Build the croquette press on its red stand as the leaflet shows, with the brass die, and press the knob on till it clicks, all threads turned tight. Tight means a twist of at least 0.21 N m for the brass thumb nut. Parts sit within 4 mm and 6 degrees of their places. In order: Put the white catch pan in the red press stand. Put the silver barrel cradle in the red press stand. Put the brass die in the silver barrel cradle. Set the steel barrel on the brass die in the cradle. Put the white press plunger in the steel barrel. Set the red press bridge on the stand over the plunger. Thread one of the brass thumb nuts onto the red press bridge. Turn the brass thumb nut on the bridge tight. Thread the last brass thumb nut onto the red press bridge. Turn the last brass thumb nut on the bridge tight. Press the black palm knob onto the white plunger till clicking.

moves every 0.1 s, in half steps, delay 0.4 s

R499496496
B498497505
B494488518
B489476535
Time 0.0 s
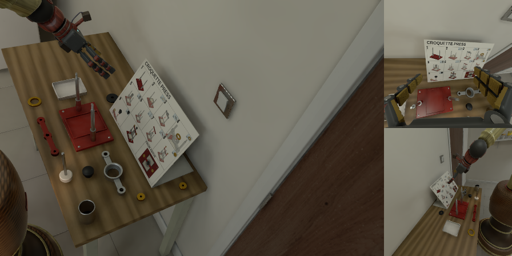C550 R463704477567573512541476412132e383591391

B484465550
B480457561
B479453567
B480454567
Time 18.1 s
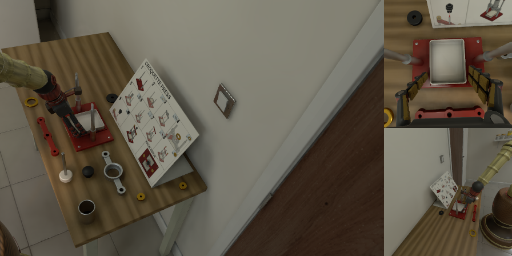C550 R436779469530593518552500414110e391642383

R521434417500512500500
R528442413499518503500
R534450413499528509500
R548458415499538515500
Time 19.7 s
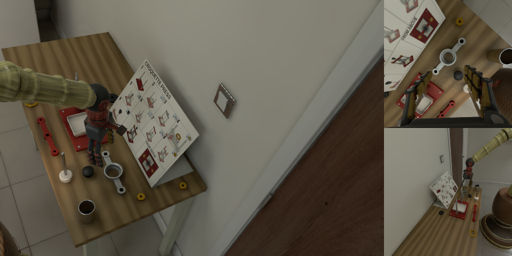C550 R473758422507600501465504406090e403633361

R503520495
R501508497
R499502498
hold
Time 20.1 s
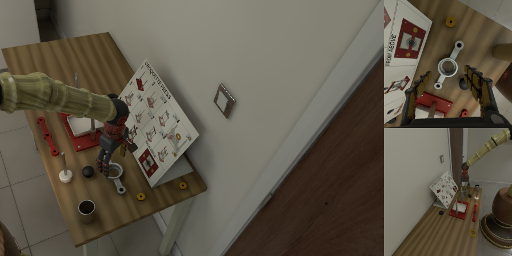C550 R480770420500600500446500416090e414639366

hold
hold
R497506499
R497516499
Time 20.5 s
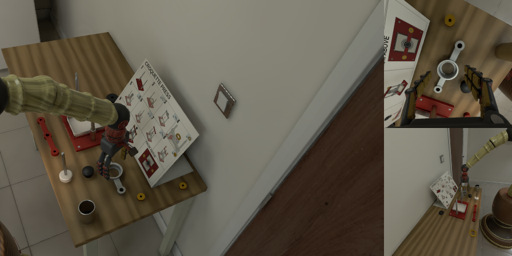C550 R481773420500600500445500417090e416640367

R497530499
R497536499
R497534499
R499528498499498498472
R499518498
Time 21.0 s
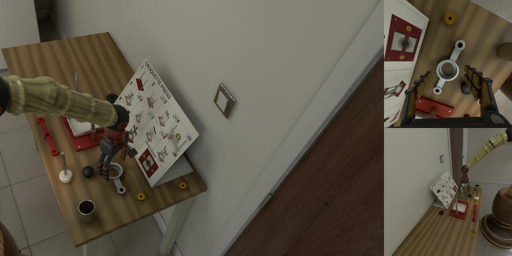C550 R480776420500600500445500417090e416641368

R499510498502500499500
R501502497
hold
hold
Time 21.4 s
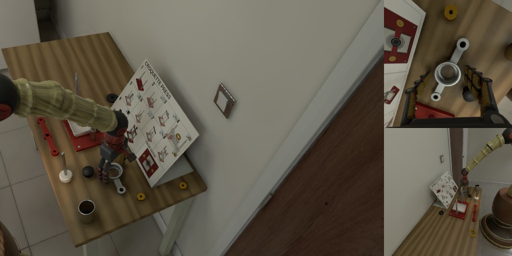C550 R480783420500600499445500416090e419644370

hold
hold
R499486498
R497470499
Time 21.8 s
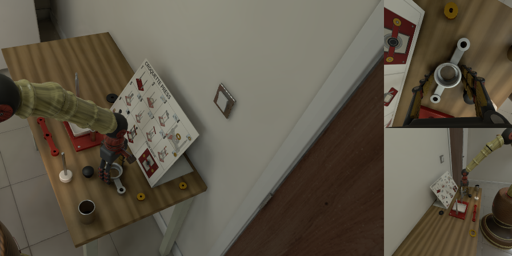C550 R480785420501600500445501416069e420645371

R500448506500500500490
R499430515
R497414530
R498404545
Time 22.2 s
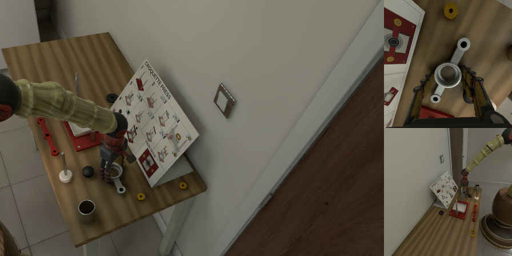C550 R480783420500600500445500416069e420644371

R495402554
R493404555
R489404554500498500500
R484404554501496502500
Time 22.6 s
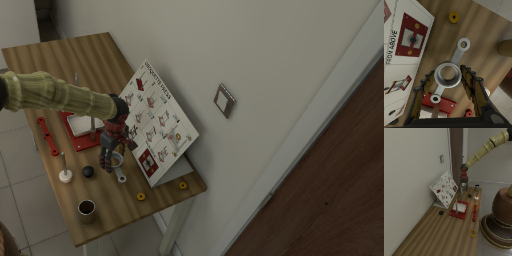C550 R480768425501600500445500416068e415640368

R478404554
R473406553
R466410556502498499500
R458416556
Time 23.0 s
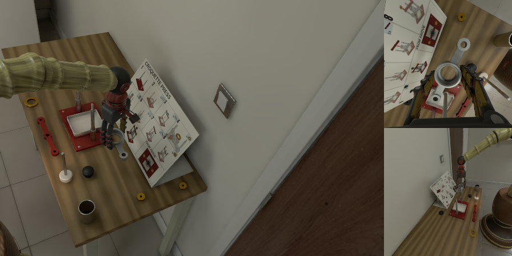C550 R478748438501600499446500416068e410637369

R448426559
R441436564501498502500
R437454569
R435474572
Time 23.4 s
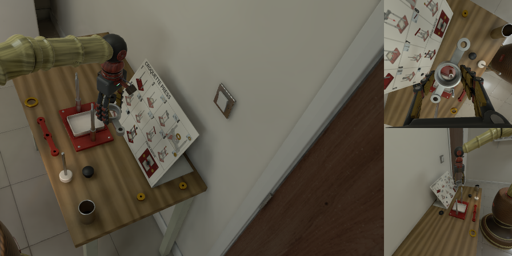C550 R473732448501600500447500415068e406634371

R442496566
R452510554
R468520538
R480526523
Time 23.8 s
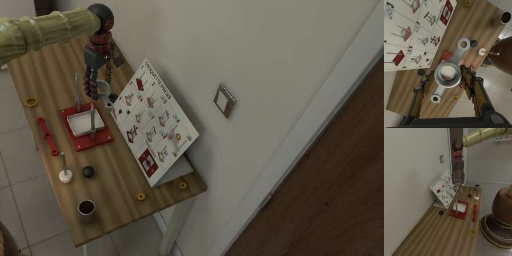C550 R459718465500600499448500415068e403634376

R490522509
R496514501
R499506498
hold
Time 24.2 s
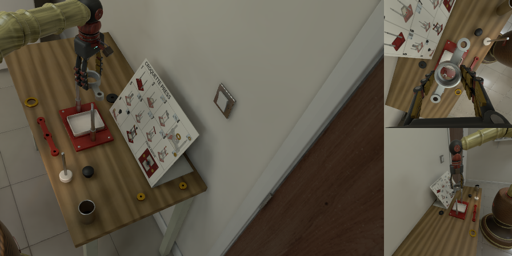C550 R451721476500600499448500415068e401637384

hold
hold
R492496490
R485498486
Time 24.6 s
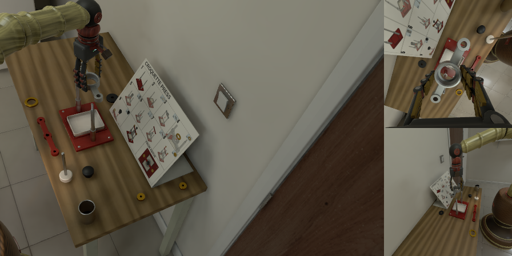C550 R450725477500600500448500415068e401638385

R477502482501500497500
R478504484
R483510487
R493514492498500501500
R499522496
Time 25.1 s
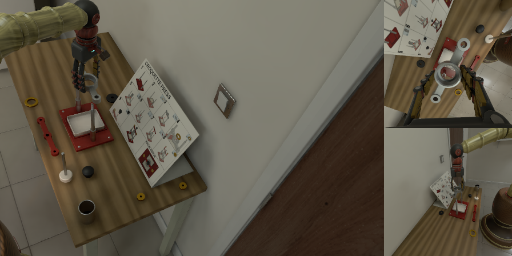C550 R448725476500600500448500415068e400638384

R499524498
R499524496
R499522496
R499520496
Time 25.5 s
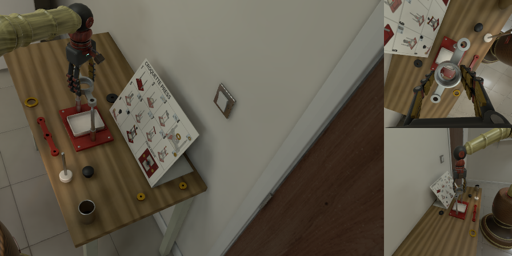C550 R445729474501600500448500415068e398636382

R501520496
R501528497
R499538498
R499546498
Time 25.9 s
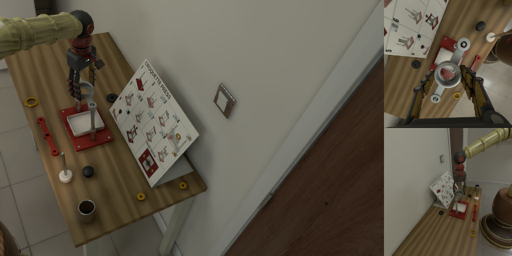C550 R445735474501600499448500415068e399637383

R499548496
R499552496
R499552496502500499500
R499550498
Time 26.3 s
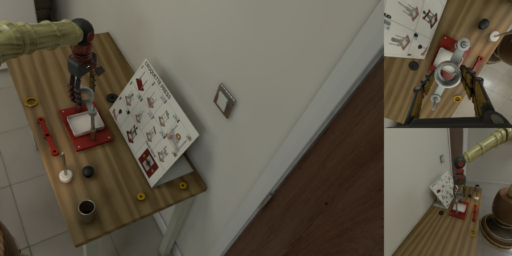C550 R445743474501600499448500415068e399639385

R501548496
R501540496
R499530498
R499518498
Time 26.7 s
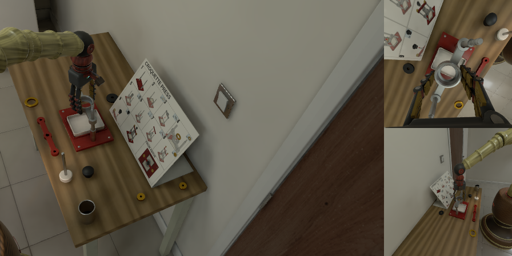C550 R445755474501600500448500415068e401642388

R499510498
R499502496
R499498496
hold
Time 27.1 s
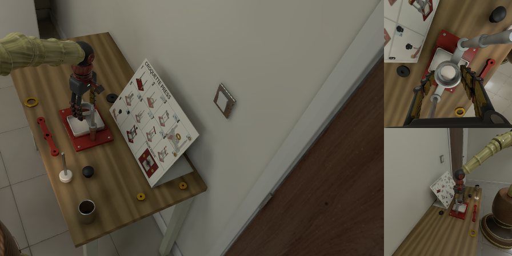C550 R445763474501600500448500415068e402645390

hold
R501498497500500500516
hold
hold
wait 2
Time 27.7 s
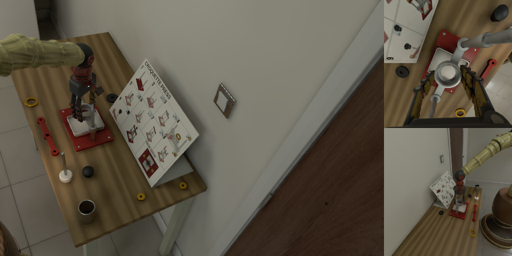C550 R445765474501600500448500415068e402645391

hold
hold
hold
R499490496
R499478498
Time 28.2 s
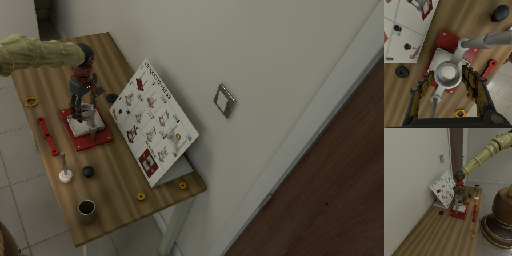C550 R445765474501600500448500415081e403645391

R495458497
R488440496500498500500
R467436490500494500500
R437448487500490500500
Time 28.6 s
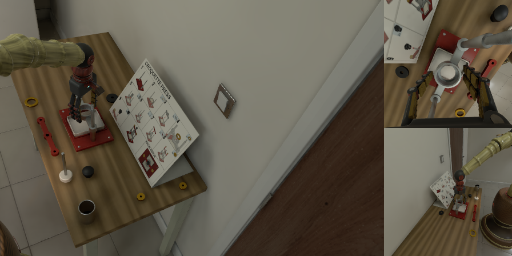C550 R445764474501600500448500415084e402645391

R411468492500486500485
R396488503500482500500
R394508518499480503500
R399522533499480503500
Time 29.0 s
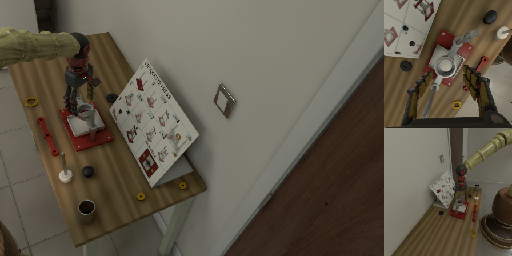C550 R440753473501600500451501413084e399641387

R408534545501480502500
R413538556501482502500
R418540559501486502500
R423546559501492502500
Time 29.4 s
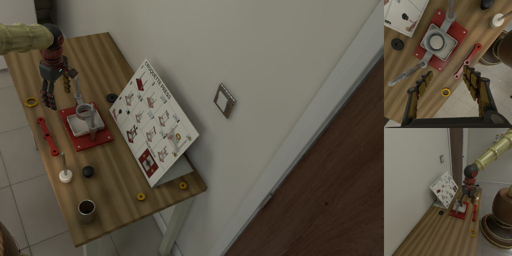C550 R419752475502600500462500407084e390638384

R433548552
R444550542
R457548529
R472544516
